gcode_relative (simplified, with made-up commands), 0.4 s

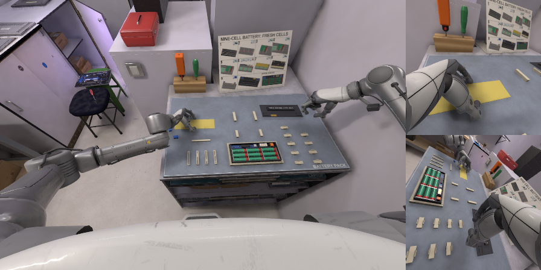R 546 -492 147, 0 0 -100, 50 87 0, 10, tips 17 32 122, 18 69 124, 7 47 80, -11 43 71. L 618 14 23, -2 -68 -73, -100 0 3, 31, tips 14 -17 125, 17 -82 126, 7 -47 76, -11 -43 68. Base. Camera 124 -5 661, 55 -2 -84, -4 -100 0

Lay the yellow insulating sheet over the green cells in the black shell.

T1 G91 G1 X0.2 Y0.0 Z-0.1 A0.0 B0.0 C0.0 S9.7
T2 G91 G1 X-25.7 Y-35.0 Z38.4 A0.0 B0.0 C0.0 S16.5
T2 M100 (thumb) 0.0 -0.6 -1.0
T2 M100 (index) 0.4 0.8 -0.8
T2 M100 (middle) 0.0 -0.1 -4.7
T2 M100 (ring) 0.0 -1.0 -4.0
